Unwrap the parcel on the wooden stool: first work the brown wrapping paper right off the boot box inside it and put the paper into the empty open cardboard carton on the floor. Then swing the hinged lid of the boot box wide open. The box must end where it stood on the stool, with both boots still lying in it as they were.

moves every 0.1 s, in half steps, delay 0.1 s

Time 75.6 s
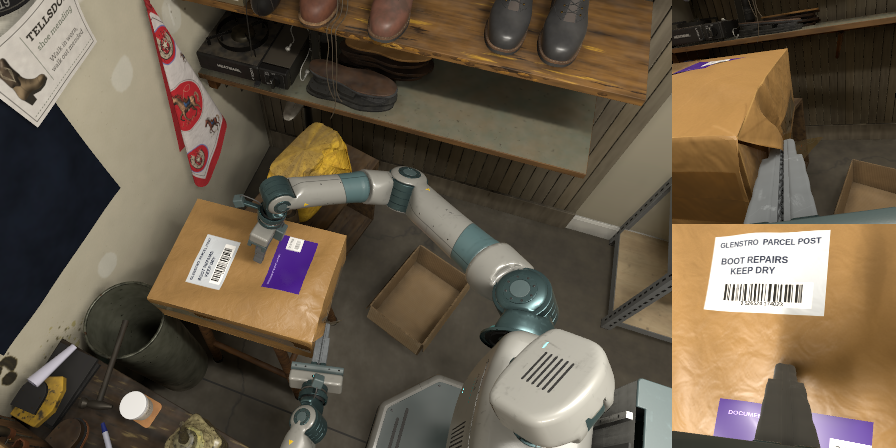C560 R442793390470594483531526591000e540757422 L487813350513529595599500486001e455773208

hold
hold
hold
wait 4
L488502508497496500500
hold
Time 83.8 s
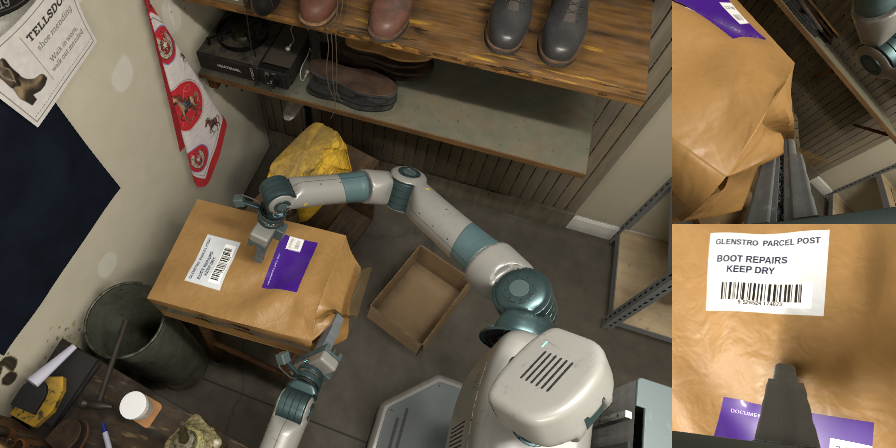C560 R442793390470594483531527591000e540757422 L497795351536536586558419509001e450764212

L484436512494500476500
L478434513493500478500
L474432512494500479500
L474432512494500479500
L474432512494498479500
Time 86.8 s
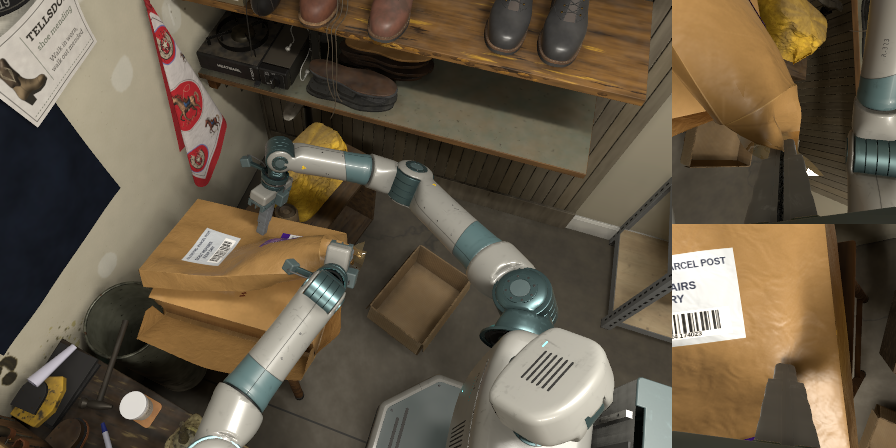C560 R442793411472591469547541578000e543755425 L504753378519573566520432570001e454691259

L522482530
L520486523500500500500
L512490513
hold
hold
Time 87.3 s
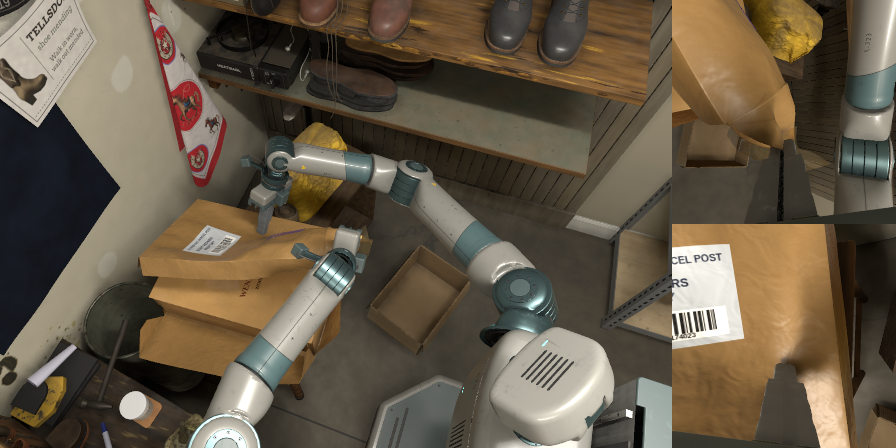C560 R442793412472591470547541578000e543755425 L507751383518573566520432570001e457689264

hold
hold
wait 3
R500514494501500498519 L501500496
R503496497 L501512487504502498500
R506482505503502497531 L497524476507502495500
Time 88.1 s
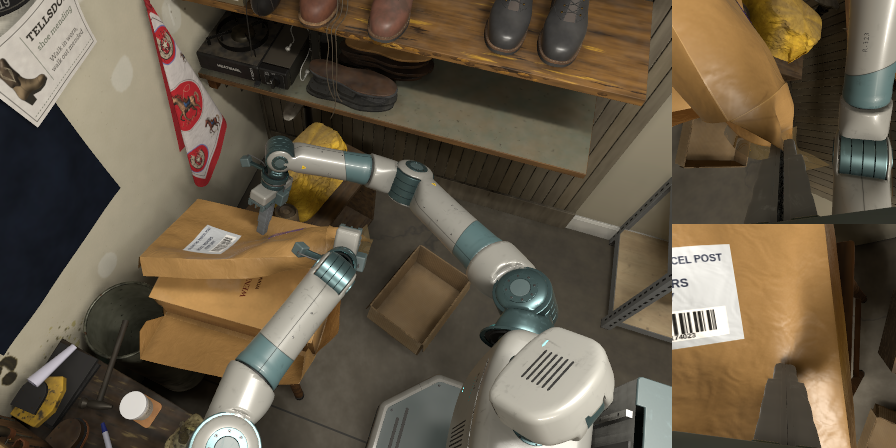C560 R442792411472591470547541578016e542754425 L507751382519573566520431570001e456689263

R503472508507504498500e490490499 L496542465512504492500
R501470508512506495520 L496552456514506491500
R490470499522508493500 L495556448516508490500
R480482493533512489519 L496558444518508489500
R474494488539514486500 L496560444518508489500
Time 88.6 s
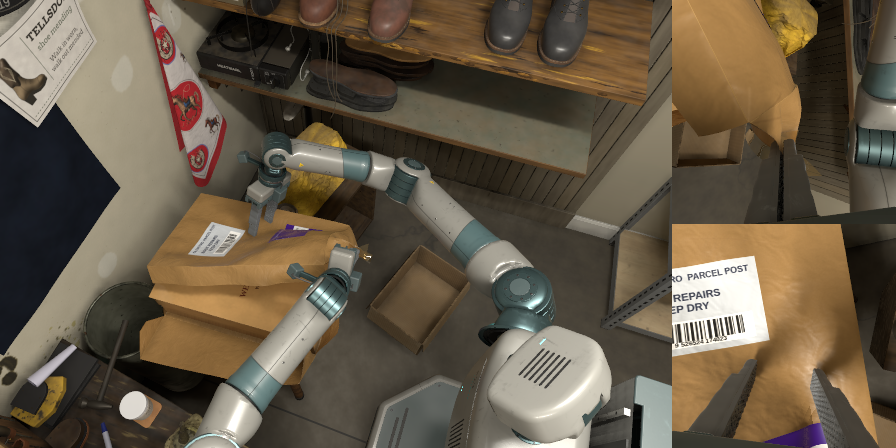C560 R441788413475595481553530580080e539751424 L506761374526565572518424562001e448703252

R472500489540514487519 L496560446516508488511
R473500492539514486500 L497552452514506491500
R475502492537514488500 L497542458508504494519
R483508493529512491500 L498534466
R491518495 L494528468501502498515
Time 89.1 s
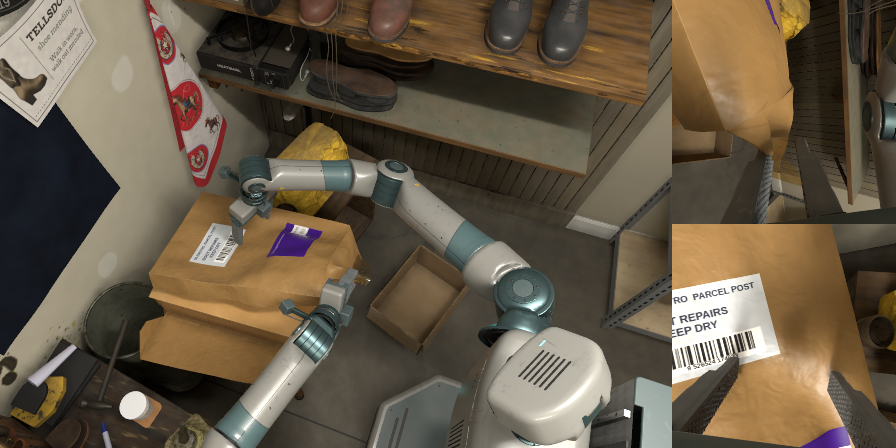C560 R435789411483598509562504578099e527746418 L505771365532557576516418555030e443719240

R498526499 L490518462
R501530498 L487508448500500500513
R500528497501500498500 L478494425
R501524496 L467482404500500500513
R501516496 L460474391
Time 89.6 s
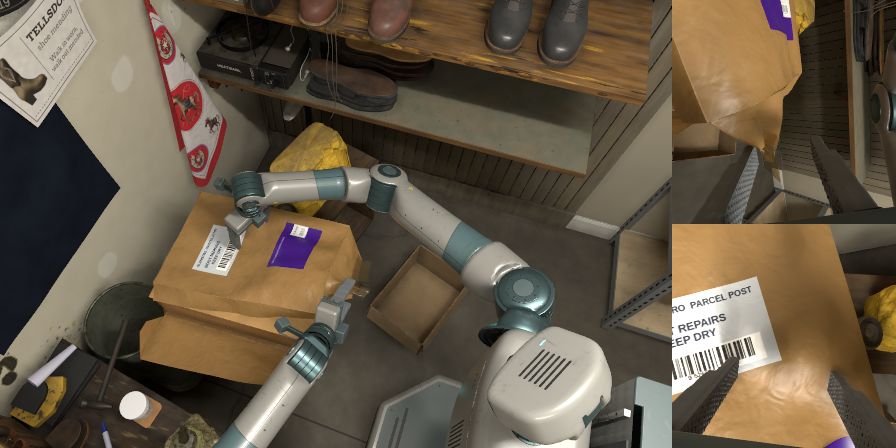C560 R435794411485598512563500577099e527748417 L502773355532556576516418554070e442719227

R501514498500500500490 L460472391500500500509
R506514505500500500490 L465474400
R514514512500500500490 L472478417e516444413
R518514519500500500490 L482486447
R521514524498500499490 L493492475
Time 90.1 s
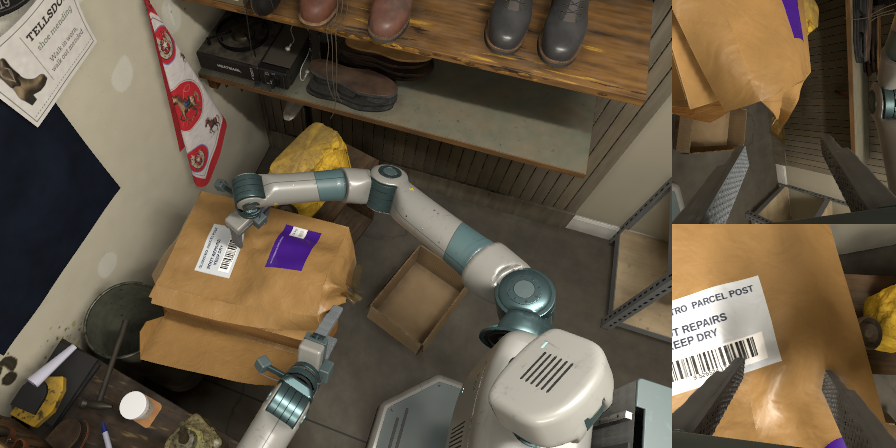C560 R436794412484598513563500578081e528748418 L493768334532556576516417554080e444708206

R524514527498500499490
R526514528500500497490
R529514528500502497490 L503500500
R529514528501502498490
R529514528501502498490
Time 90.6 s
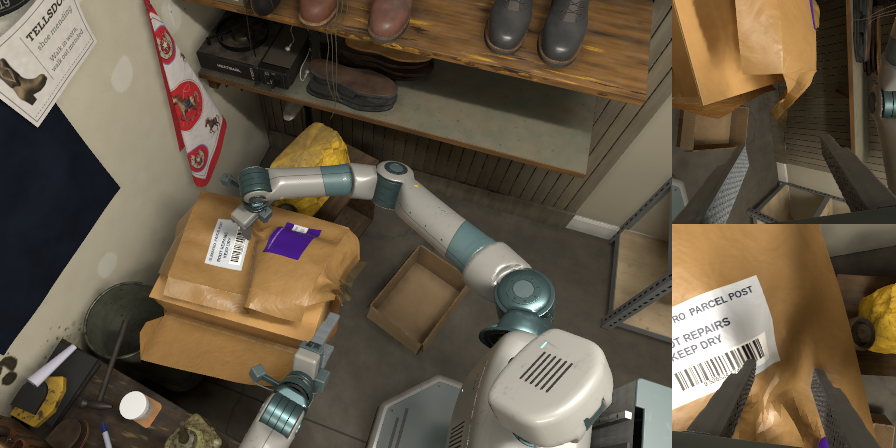C560 R439794417483598512563501578057e533748421 L493768333532556576516417554080e444707205

R527514527501502498490
R521514521501502496490
R515514513501502496490
R509514508501502496490
R507514504501500496490
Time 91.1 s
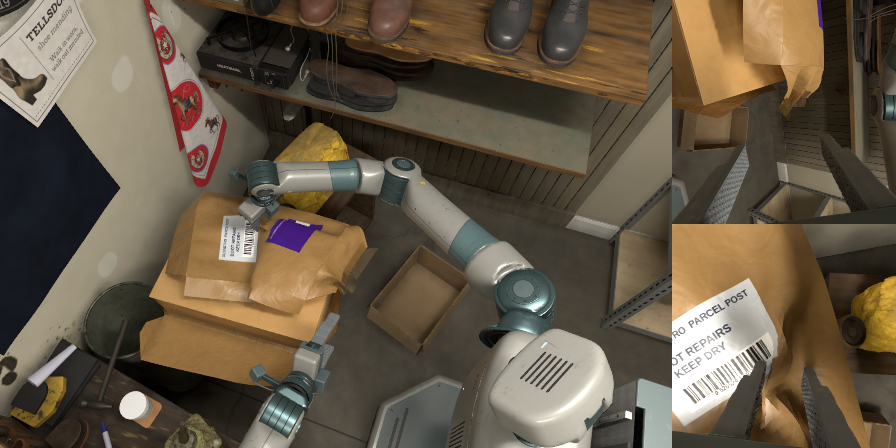C560 R442794420483598512563501578036e535748423 L493768333532556576516417554080e444706205

R506514502501500498490
R504514501501500498490
R504514501501500498490
R503514500500500497490
R503514500500500497490 L503500500
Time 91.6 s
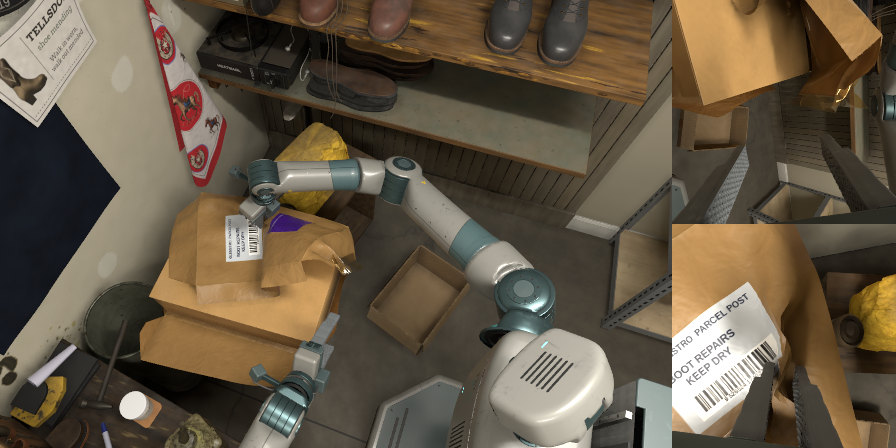C560 R443794420484598512563501578018e536748423 L493768333532556576516418554080e444707205

R504514498501500498491
R504514498501500498493
R504514498501500498493
R504514498498500499494
R503514500498500499494
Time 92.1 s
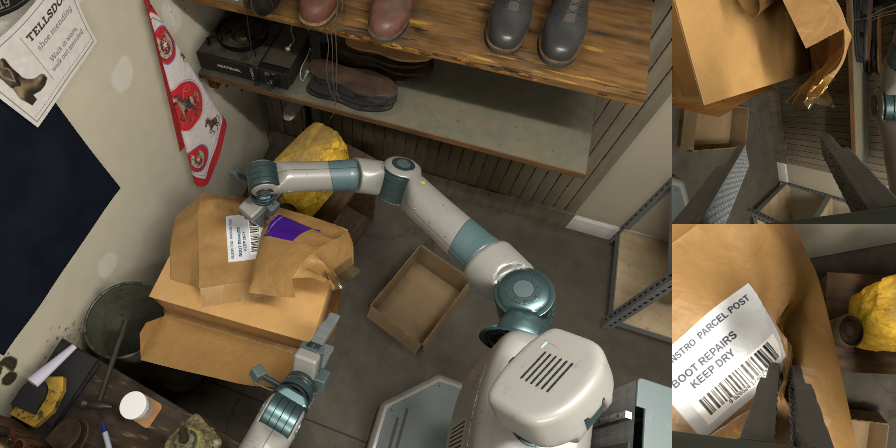C560 R442794420484598513563500578011e535748423 L493768333532556576516418554080e444707205

R503514500500500497495
R504514501500500497495
hold
hold
hold
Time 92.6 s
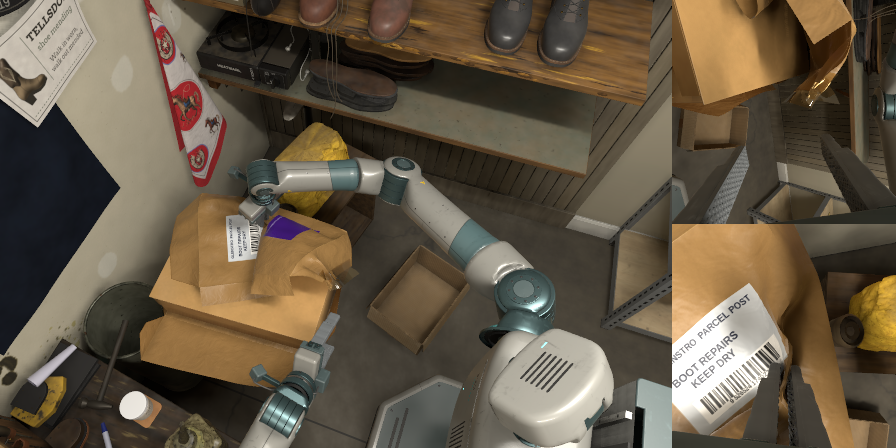C560 R442794420484598512563501578009e535748423 L493768333532556576516418554080e444707205

R504514498 L502500501
hold
hold
L499500504500502503500
R504514501 L494502510501506508503
R508512512e503514497 L484504521503510518500
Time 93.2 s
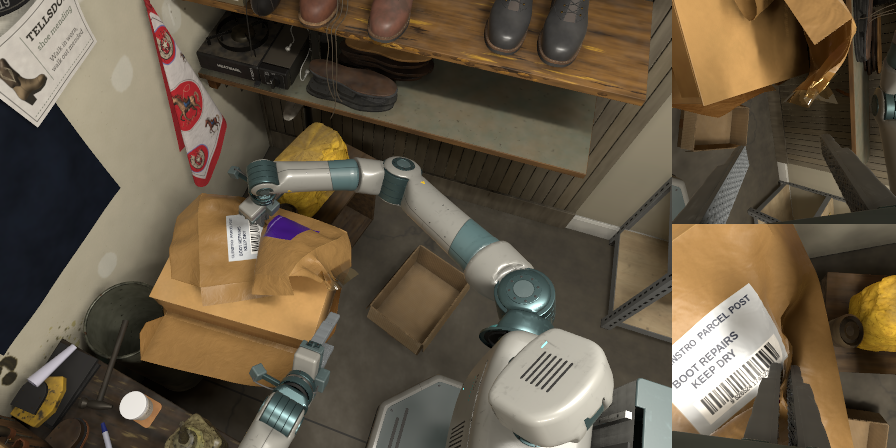C560 R442794420484598513563500578008e535748423 L493768334532557576518418554083e444706206

R512508526e507510501 L475506531503516527500
R519502548 L467506540504520535500
R524498566501502498500 L462506546505524539505
R526494576 L461508548506524542500
R528492578 L461506548506524542503
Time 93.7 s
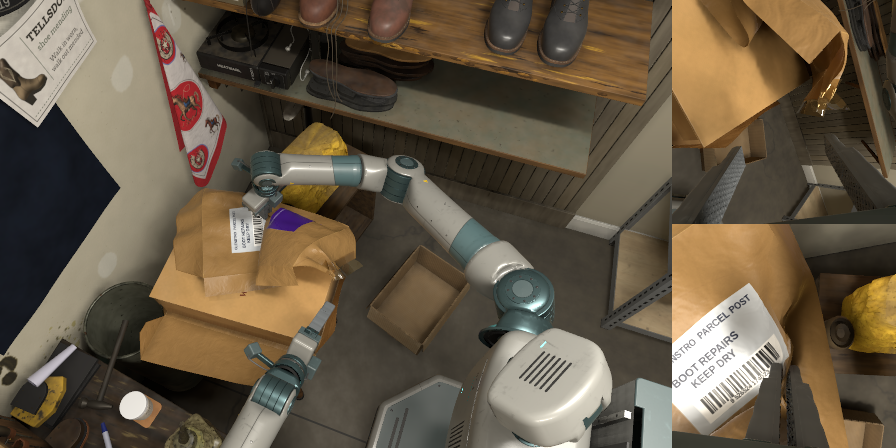C560 R446794431485598512563500578006e539748425 L485770343529562573547425546091e444702214

R526496576 L459506547506524542500
R528502578500500500490 L456506547507526543500
R525510575 L456506547507526543500e500498548
R523516574 L456506550507526543505
R521528567 L456506550506524545500
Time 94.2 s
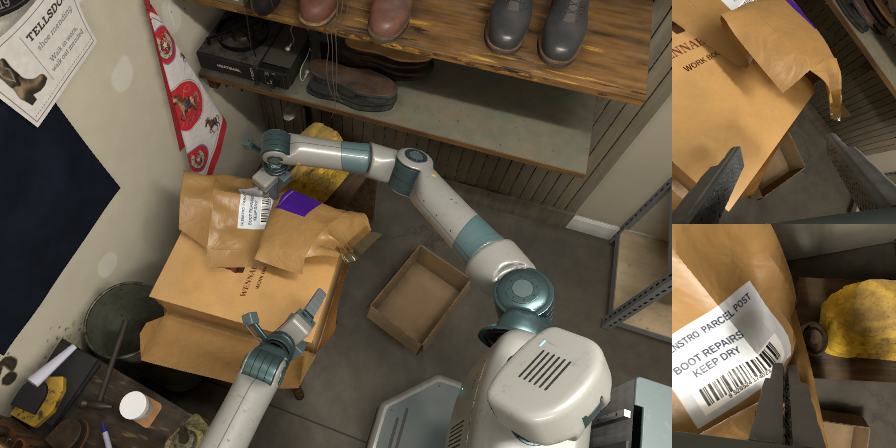C560 R450796447485598511563501578003e544746428 L476771353522567571575442532096e444701225

R519542560 L456506550506524545503
R518554553 L455506548507524543500
R516558549 L455506548507524543500
R514562547 L455506548506524542500
R516562546 L455506548506524542505e506504548
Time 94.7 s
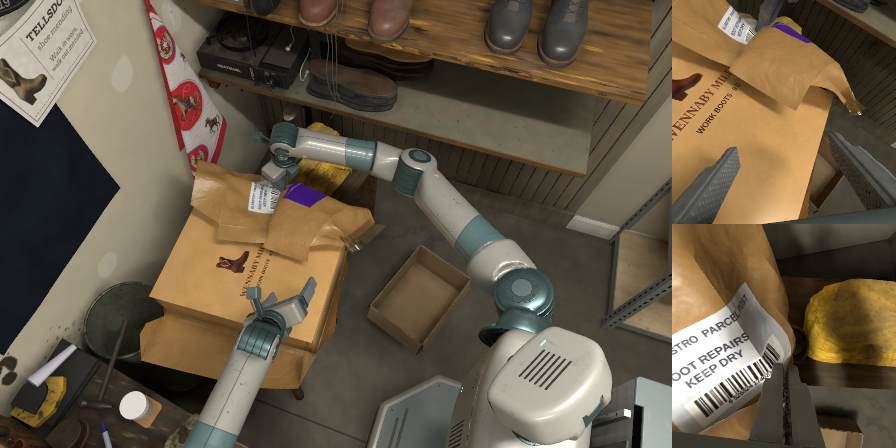C560 R453806457485598511563501578003e546748428 L467773363514569571592464516099e445702234

R514554539 L458506548506526542500
R510540530 L456506547507524543503
R507522517504502501500 L458504548507524543500
L456504547507524543500
R502500501 L459502547506524542500
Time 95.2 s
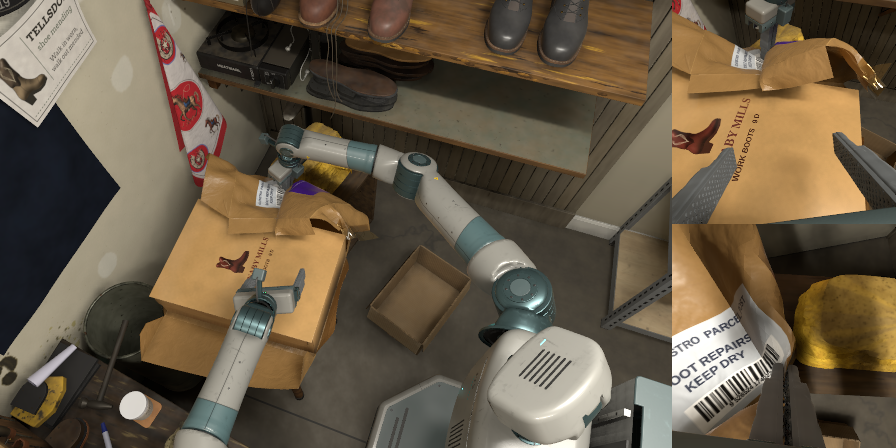C560 R455815463485598512563501578003e547751428 L457774374505569572600497496107e446703243

L463502542505520537503
R500498500 L472500532505516528500
L480500520504510520500
L489498509501506511500
L497498503500502506500
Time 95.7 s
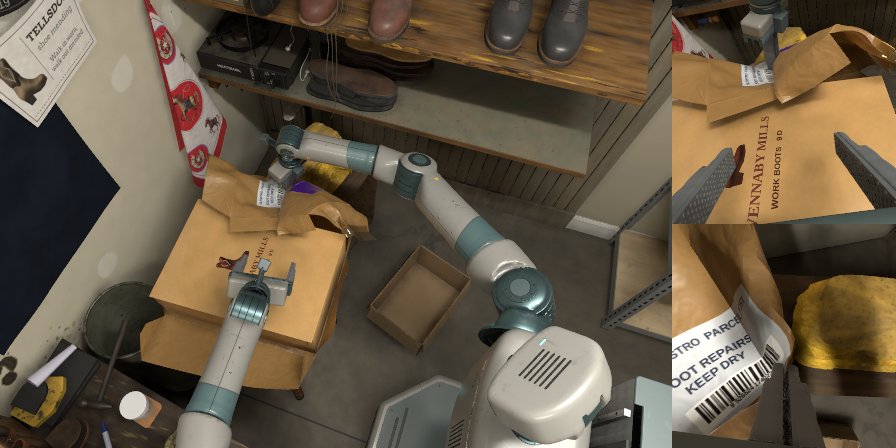C560 R455815463485598512563500577003e547751428 L452775380501568573598513487110e447704249

L500498500
hold
hold
hold
hold
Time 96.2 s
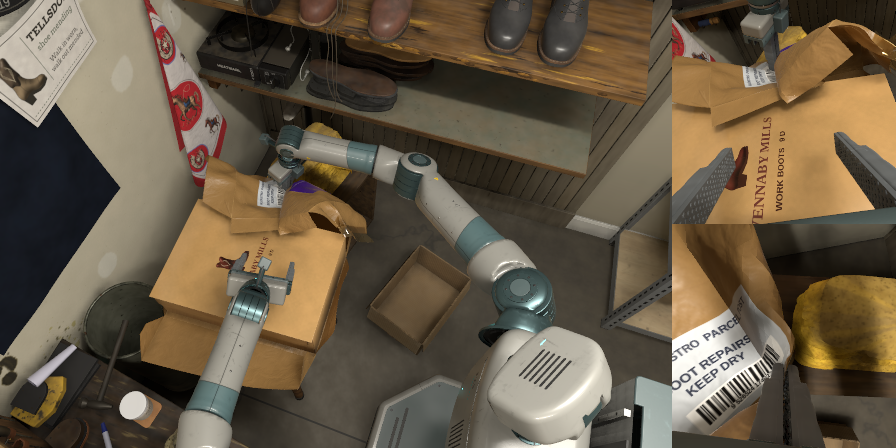C560 R455815463485598512563500577003e547751428 L452775380500568573598514486110e447704249

L501498496
L502496494
hold
hold
hold
hold
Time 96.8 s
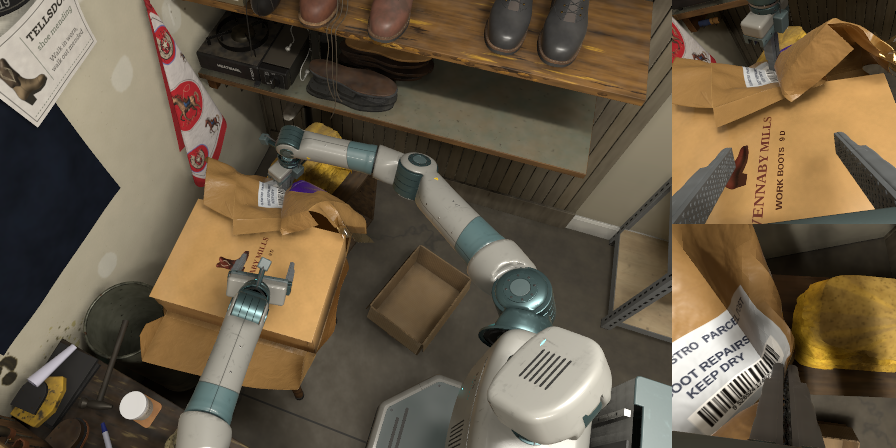C560 R455815463485598512563500577003e547751428 L452775380500568573598514487110e447704249

hold
hold
hold
hold
L502500501
L507506522502500501500e507506528
